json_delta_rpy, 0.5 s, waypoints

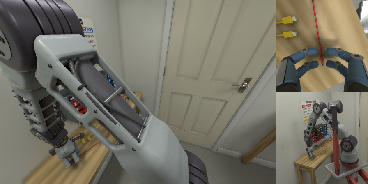R 703 214 844, 0 -7 -100, -100 3 0, 19, tips 19 -18 130, 18 18 131, -18 18 131, -18 -17 130. Base. Camera 277 132 1414, 65 -56 -51, -65 -76 0

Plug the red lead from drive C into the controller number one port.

{"arm": {"position": {"x": -6.6, "y": -0.9, "z": -2.3}, "rotation": {"roll": -0.3, "pitch": -5.7, "yaw": 1.0}, "grip": 0.12, "thumb": {"thumb_x": 0.0, "thumb_y": 1.2, "thumb_z": 0.0}, "index": {"index_x": 0.0, "index_y": -3.1, "index_z": -1.0}, "middle": {"middle_x": 0.0, "middle_y": -3.0, "middle_z": -1.0}, "ring": {"ring_x": 0.0, "ring_y": 3.0, "ring_z": -1.0}}}
